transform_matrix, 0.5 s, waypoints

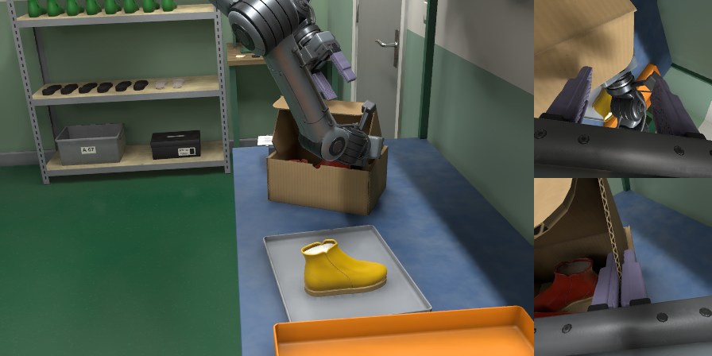R 531 -227 164, 58 74 -33, 78 -62 -2, 6. L 457 -206 313, 37 -58 -73, 37 -63 69, 68. Base. Camera 0 -1460 653, 20 90 -39, 97 -23 -4
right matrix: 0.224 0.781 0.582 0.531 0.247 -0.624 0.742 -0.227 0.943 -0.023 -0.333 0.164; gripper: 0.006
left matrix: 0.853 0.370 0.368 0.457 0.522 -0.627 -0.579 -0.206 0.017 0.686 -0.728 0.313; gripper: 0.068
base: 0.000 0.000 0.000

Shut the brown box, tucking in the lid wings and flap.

right matrix: 0.225 0.780 0.584 0.532 0.242 -0.625 0.742 -0.227 0.944 -0.026 -0.330 0.162; gripper: 0.000
left matrix: 0.965 0.173 0.199 0.486 0.263 -0.653 -0.710 -0.108 0.007 0.737 -0.676 0.285
base: 0.000 -0.001 0.000
